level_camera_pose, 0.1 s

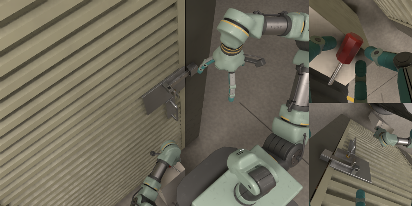R 154 797 498, 0 100 0, -78 0 -62, 142, tips 0 -82 147, 71 41 147, -71 41 147. L -57 1477 414, -5 99 9, -37 -10 92, 36, tips 0 15 146, 40 -23 147, -14 -7 147. Camera 2176, -9 89 46, 100 10 0
R539699375500600500422500438142t500500500i500500500m500500500 L486869353495599509463490592036t500500500i500500500m500500500

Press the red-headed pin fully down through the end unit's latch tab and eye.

L486872354495599509463490592036
